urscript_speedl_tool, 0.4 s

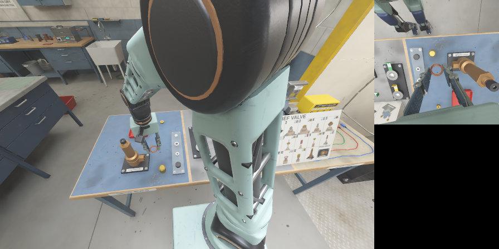R -161 497 335, 0 100 0, -95 0 -32, 37. Base. Camera 1575, 0 72 70, 100 0 0

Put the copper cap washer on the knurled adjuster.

speedl(in_tool([-0.057, 0.155, -0.144, 0.00, 0.00, 0.00]), a=5)
rq_move(207)
set_base([0.000, 0.000, 0.000])
